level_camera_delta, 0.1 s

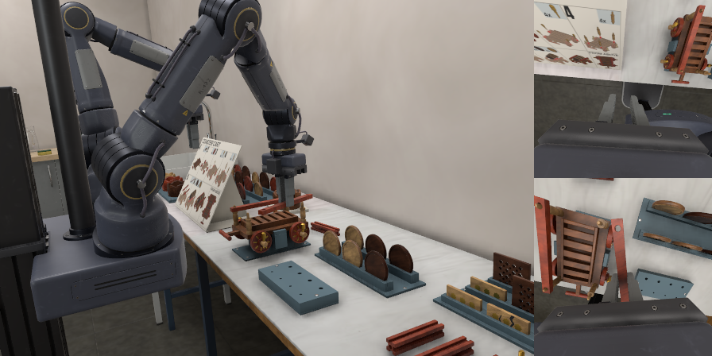R 27 282 1074, 0 100 -1, 70 0 -71, 15. L -236 150 1338, 0 100 0, 43 0 -90, 26. Base. Camera 440, -2 20 98, 100 8 0

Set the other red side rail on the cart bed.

R487494525500519500486 L497498503500500500500 B500500500
